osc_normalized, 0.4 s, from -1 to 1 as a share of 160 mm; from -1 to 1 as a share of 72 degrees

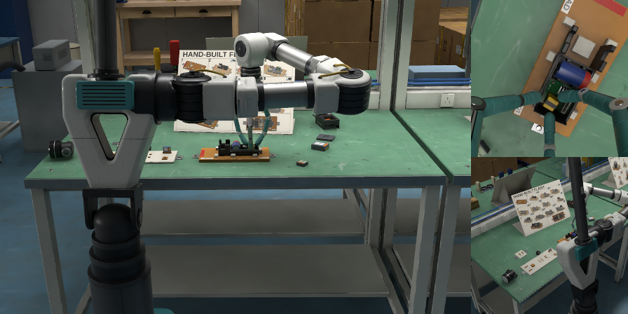R 368 -335 848, 0 0 -100, 100 -2 0, 25, tips 0 -19 200, 17 10 200, -16 10 200. Base. Camera -1201 -416 1398, 93 8 -35, 8 -100 -2

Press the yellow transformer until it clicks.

[0.004, 0.005, 0.004, 0.001, 0.001, -0.042, 0.86, 0.000, 0.040, 0.000, -0.039, -0.022, -0.004, 0.033, -0.021, -0.001, 0.000, 0.000, 0.000]
